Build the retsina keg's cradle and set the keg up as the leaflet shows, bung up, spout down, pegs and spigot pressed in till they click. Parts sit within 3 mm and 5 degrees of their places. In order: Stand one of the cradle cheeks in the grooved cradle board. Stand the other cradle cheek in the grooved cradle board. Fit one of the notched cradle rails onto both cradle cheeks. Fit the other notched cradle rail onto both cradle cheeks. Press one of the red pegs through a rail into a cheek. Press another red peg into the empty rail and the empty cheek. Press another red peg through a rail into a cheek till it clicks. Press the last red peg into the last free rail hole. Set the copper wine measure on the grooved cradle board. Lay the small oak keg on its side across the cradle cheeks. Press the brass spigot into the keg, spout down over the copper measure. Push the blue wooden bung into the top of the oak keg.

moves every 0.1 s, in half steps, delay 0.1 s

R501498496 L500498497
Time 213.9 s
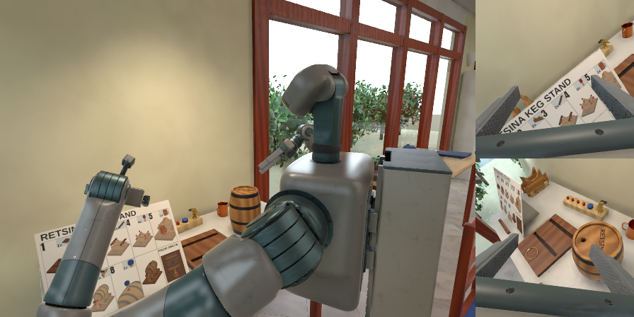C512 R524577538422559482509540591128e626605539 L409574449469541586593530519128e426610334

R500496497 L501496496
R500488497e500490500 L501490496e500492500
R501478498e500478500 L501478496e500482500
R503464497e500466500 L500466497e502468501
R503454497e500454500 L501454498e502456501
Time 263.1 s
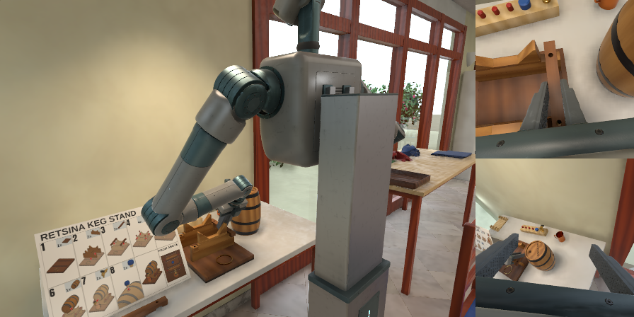C512 R579514593420559513543540581128e674541555 L479639525465584543578500563021e443583436

hold
L505504491
hold
L502506491
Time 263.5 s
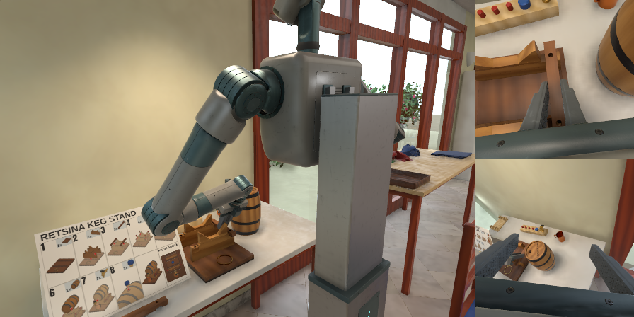C512 R579514594420559513543540581128e674541555 L479638525466584543578500563021e443583436

L499506492
L496504492
L494504492
L492506491
L491506492
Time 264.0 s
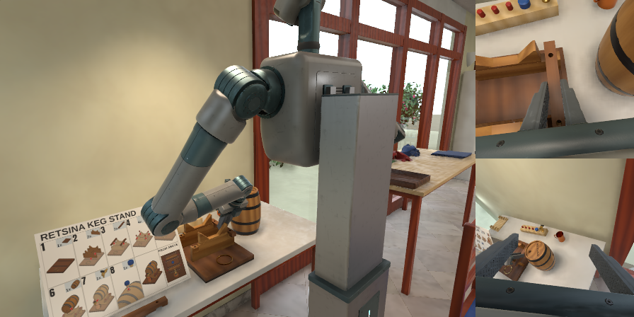C512 R579514594420559513543540581128e674541555 L479638525466584543578499563021e443583435

L489506494
L490504497
L488504498
L494506495
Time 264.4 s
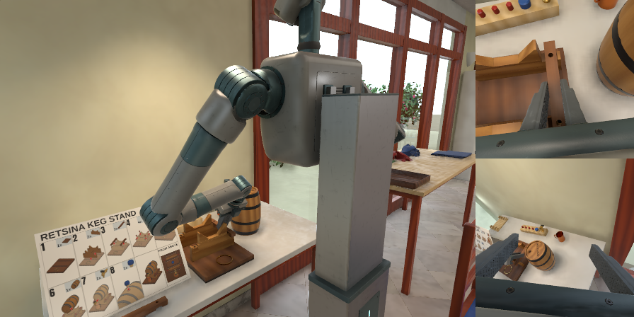C512 R579514594420559513543540581128e674541555 L479639525466584543578499563021e442583435

L497506495
L498508493
hold
L499508494
hold
L497506497
L496506499
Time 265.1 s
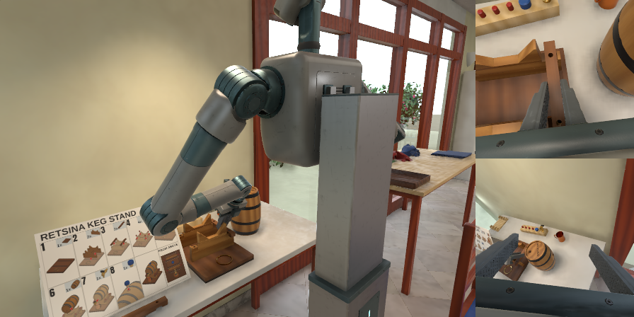C512 R579514593420559513543540581128e674541555 L479639525466584543578499563021e442583435

L497506500
L497504503
L499504504
hold
L503506503
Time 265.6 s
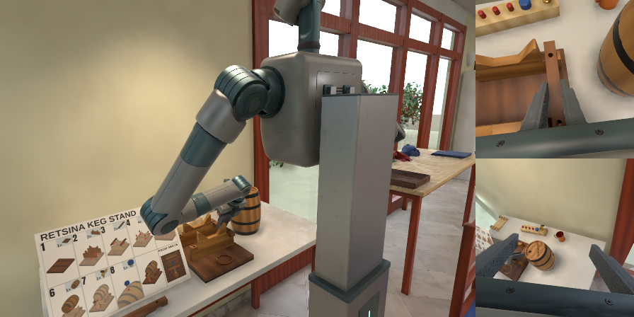C512 R579514593420559513543540581128e674541555 L478638525466584543578500563021e442583436

L506506502
L508504499
L507504498
L505504497
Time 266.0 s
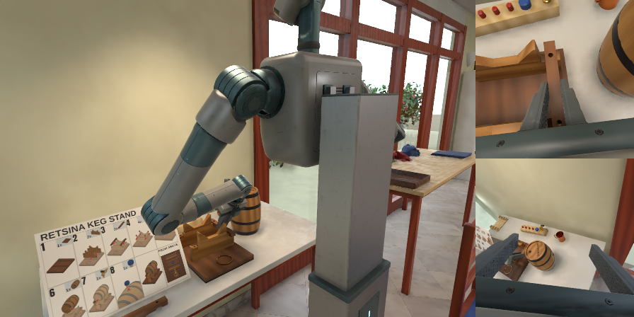C512 R579514593420559513543540581128e674541555 L479639525466584542578500563021e443583436

hold
hold
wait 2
L505504497501504498500
hold
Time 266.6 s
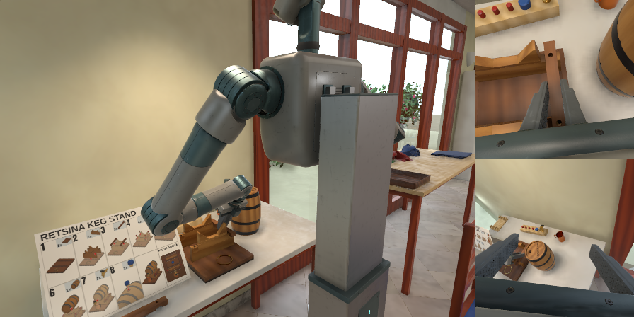C512 R579514593420559513543540581128e674541555 L479639525466584543578500563021e443583436

L504504495500500500500
L504504495498496499500
hold
L502504494
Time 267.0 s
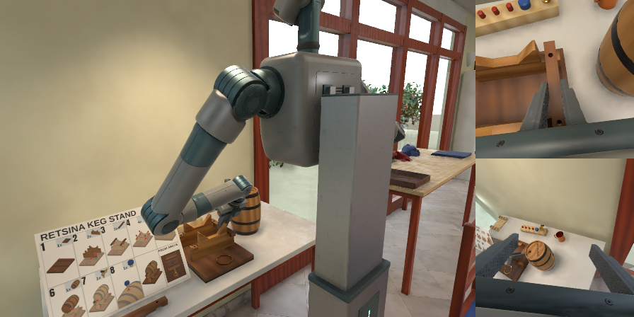C512 R579514593420559513543540581128e674541555 L479639525466584543578500563021e443583436

hold
L503504497
hold
L504504495
hold
L503506497
hold
L504504495
hold
L502504494
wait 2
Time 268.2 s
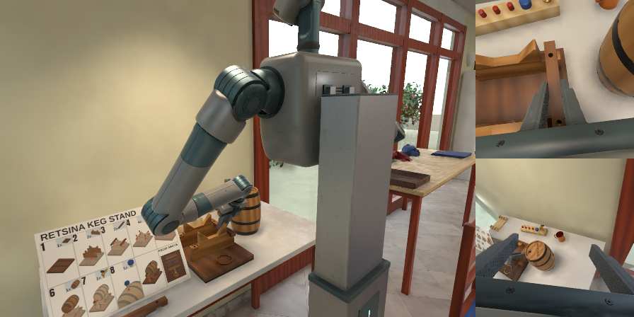C512 R579514594420559513543540581128e674541555 L479639525465584542577500563021e443583436

L502506494
L499506494
hold
L499504494
L498504496
hold
L497506497
L500506497500502500500
L500506497500506500500
L501504498
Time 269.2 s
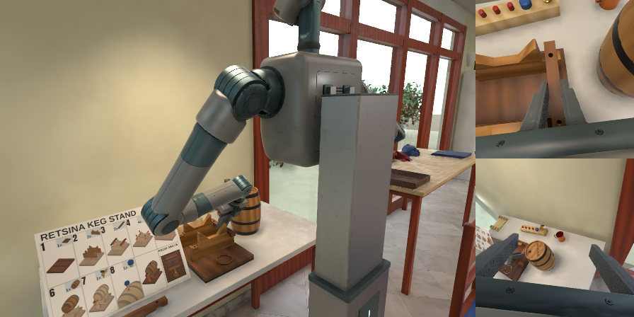C512 R579514593420559513543540581128e674541555 L479639525465584543577500563021e443583436

L501504498498502499500
L501504496498496499500
hold
L502506494498494499500
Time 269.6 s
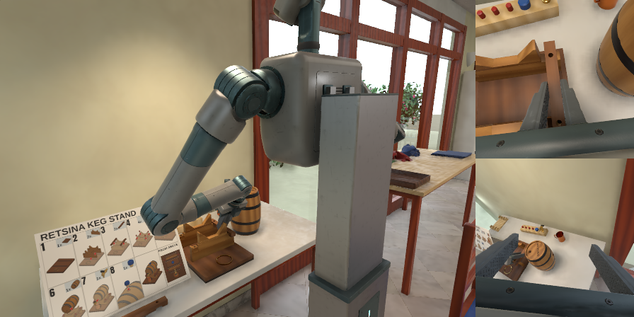C512 R579514593420559513543540581128e674541555 L479639525466584543578500563021e442583436

hold
L502504494498498499500
L501504493
hold
L501506493
L499506492498504499500
L498506493498506499500
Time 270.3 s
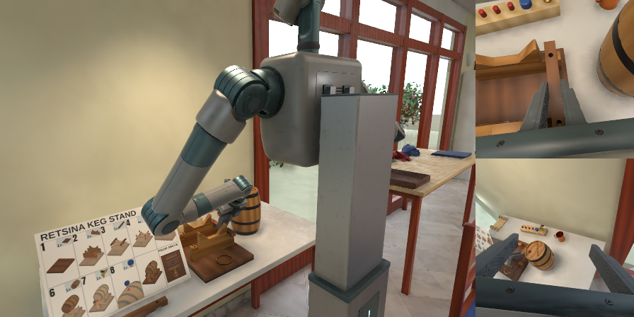C512 R579514594420559513543540581128e674541555 L479639525465584543577500564021e443583436

hold
L497504495498500499500
L497504497498494499500
hold
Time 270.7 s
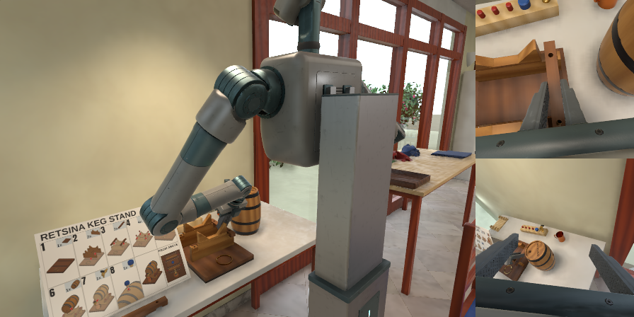C512 R579514593420559513543540581128e674541555 L479639525466584543578500562021e442583435

L496506499
L496506499500498500500
hold
L497504500
L497504503
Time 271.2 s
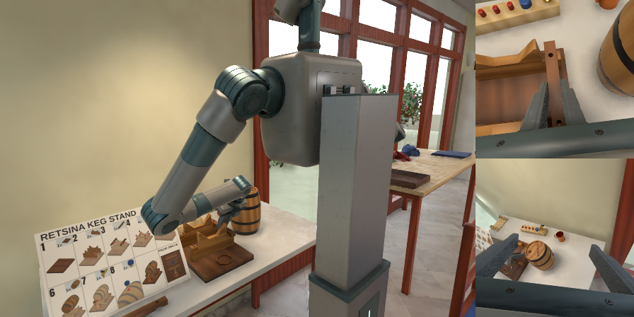C512 R579514593420559513543540581128e674541555 L479639525466584543577499563021e442583436

L497504503500500500500
L500506503500504500500
L503504500500506500500
L506504499500504500500
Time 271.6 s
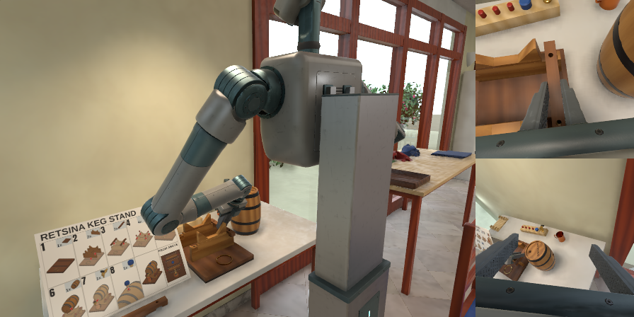C512 R579514593420559513543540581128e674541555 L479639526466584543578500563021e442583436

L504504498500500500500
L503504500
hold
hold
L500498497
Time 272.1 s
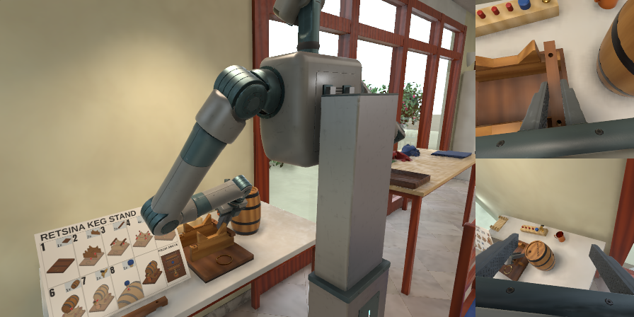C512 R579514593420559513543540581128e674541555 L479639525466584543578500563021e442583436

hold
hold
hold
L501498498500500500515
hold
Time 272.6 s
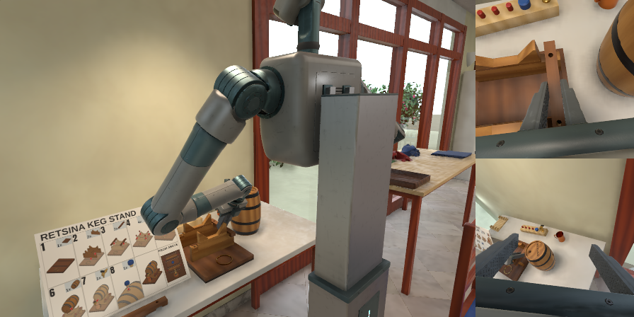C512 R579514594420559513543540581128e674541555 L479639525466584543578500563021e442583436

hold
hold
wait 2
L498494496
L500468490501496498500
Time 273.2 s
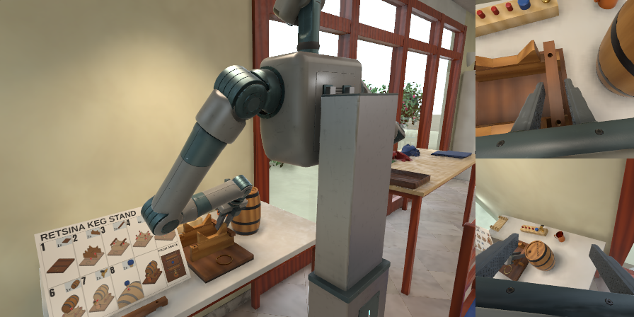C512 R579514594420559513543540581128e674541555 L479639526466584542578500563036e442583436

L497438482503488500500
L471412469509476502500
L440404451513464506500
L412416425518456507500
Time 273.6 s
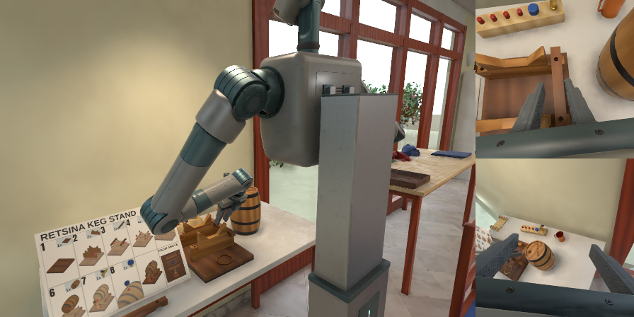C512 R579514594420559513543540581128e674541555 L477630523463583542573499568036e442582436

L401438400519452508503
L404464380519450505500
L413484366517450504500
L425504355513450500500
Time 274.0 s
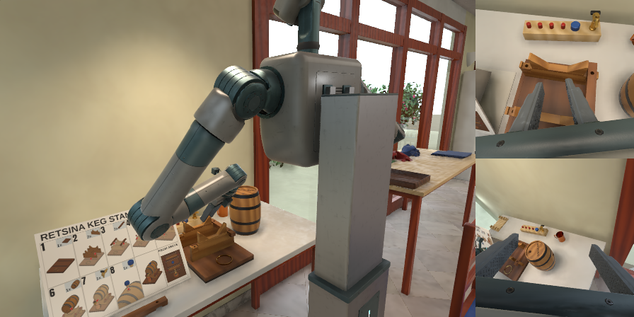C512 R579514594420559512543540581128e674541555 L465620511452578540557494582039e438581425

L436516351510450498500
L442528349507450495500
L447534348505448494500
L451542346504448493500
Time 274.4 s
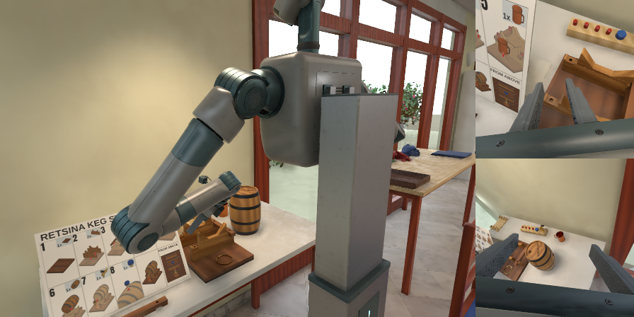C512 R579514593420559513543540581128e674541555 L453623486443577529530487594039e436578405

L452546347500446490500
L454550348498446490500
L454552348496442489500
L451554349493438486500
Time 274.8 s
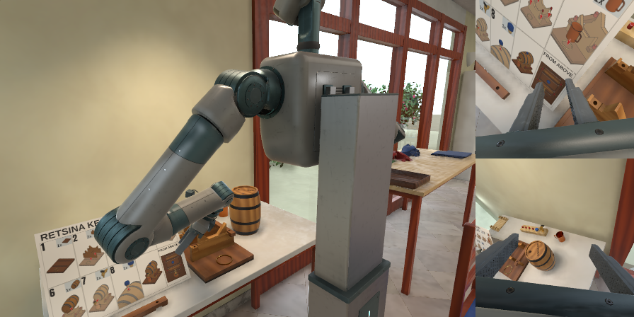C512 R579514593420559513543540581128e674541555 L445630463441580513502486599039e437572386

L447554350491434485500
L441554354490430484500
L435554361487426484500
L439550382487430487500
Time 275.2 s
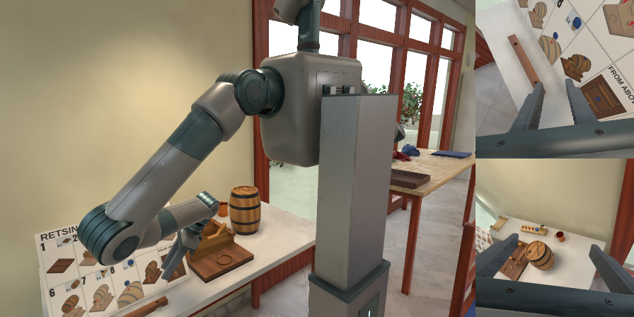C512 R579514593420559513543540581128e674541555 L436639440447584489466491594039e436565374

L447544410489438488500
L465530445492458494500
L480516471
hold
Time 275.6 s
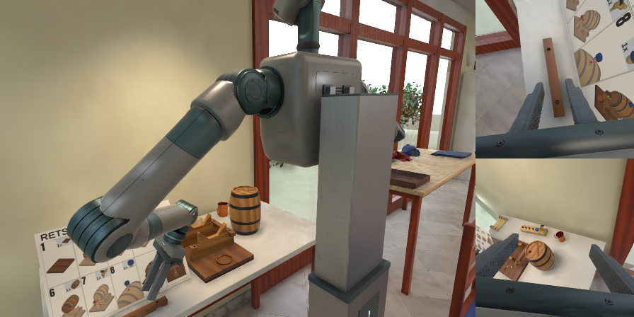C512 R578514593420559513543540581128e674541555 L428645427459586469439499579039e435561370

hold
hold
hold
L490520490
L478540482498502499500
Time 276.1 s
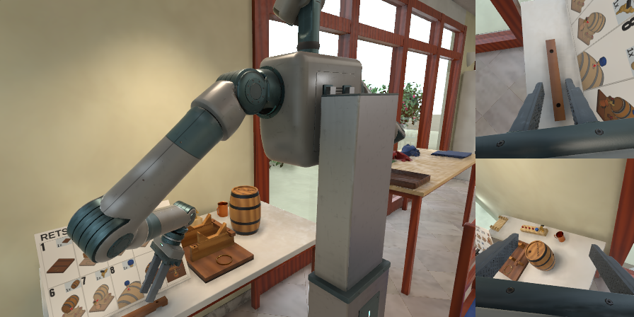C512 R579514593420559513543540581128e674541555 L428646426460586468437499578039e435561370

L472556474
L469558475
L477548478
L484534485503500500461
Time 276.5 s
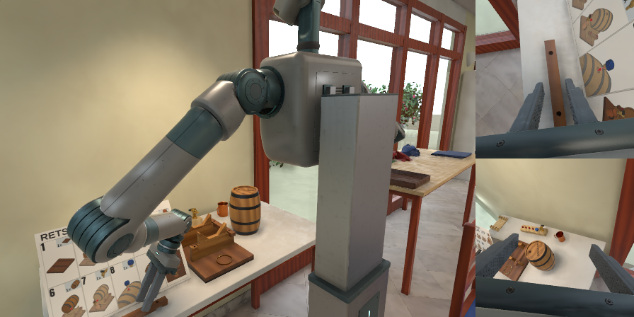C512 R579514593420559513543540581128e674541555 L424653423460586467438500578039e435561369

hold
hold
L498506496500500500500
hold
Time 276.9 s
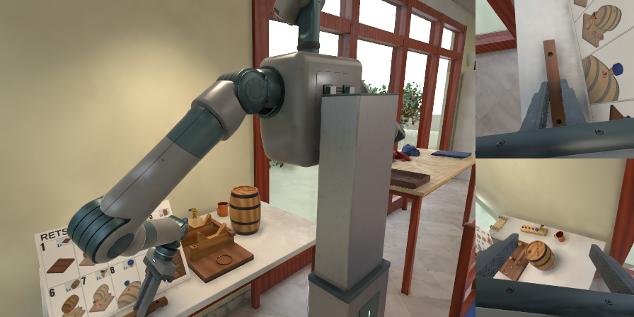C512 R579514593420559513543540581128e674541555 L422656422460586468438500578021e435560369

hold
L503502497500502500500
L517478498503512503500
L537450502505524507500
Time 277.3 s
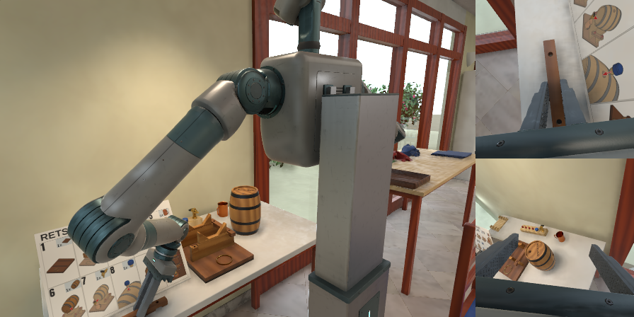C512 R579514594420559513543540581128e674541555 L422656422460586468438500578021e435560369

L566422508507538511500
L592406514509548515500
L610402520509554518500
L618404527510558519500
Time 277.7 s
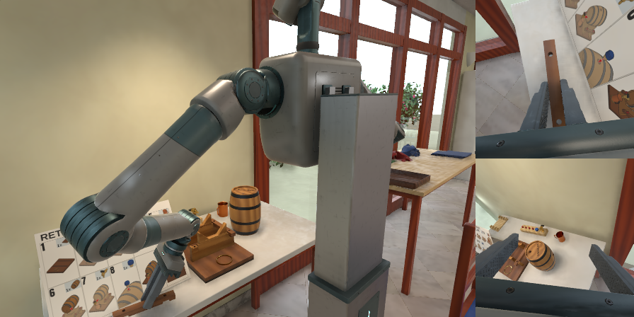C512 R578514593420559513543540581128e674541555 L430648423452585478451495587021e436557365

L622414538511562522500
L624424550509566523500
L627436566507572526500
L625446584504578527500e570568509
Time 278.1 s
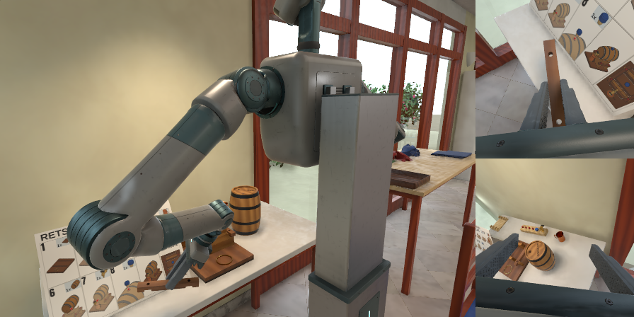C512 R579514593420559513543540581128e674541555 L448634428439580500483487598021e441559361

L609456607500580526500e564568519
L584466628495580522500
L544478645490572515500
L508488654487564510500
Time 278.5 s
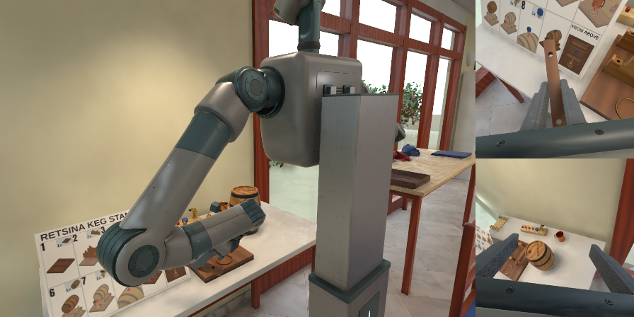C512 R579514593420559513543540581128e674541555 L466627443435571527526487596021e451570364

L475494653485554503500
L451492648484546497500
L437486640482538493500
L429478631482534490500
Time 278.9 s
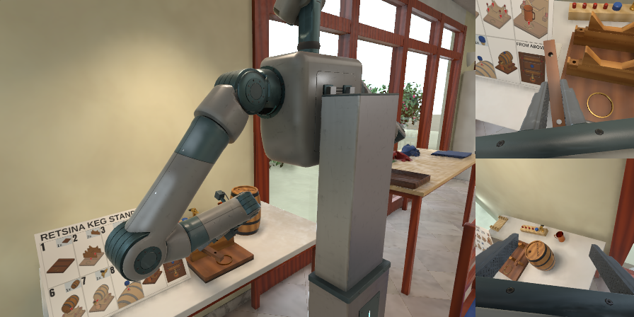C512 R579514594420559513543540581128e674541555 L465625466443572540555496584021e446575377

L425478620480532486500
L424486611480532481500
L428516601481530479500
L436548590484526482500
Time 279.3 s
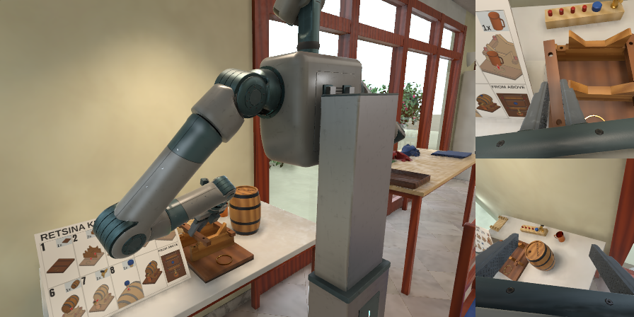C512 R579514594420559513543540581128e674541555 L454623486455579541569501573021e432570392

L455570561489520485500
L475572534494514492500
L490552512498508496500
hold
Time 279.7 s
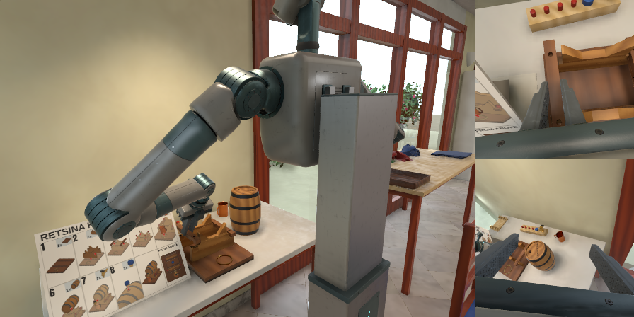C512 R578514594420559513543540581128e674541555 L446630498466585539576501564021e425566399

hold
hold
hold
hold
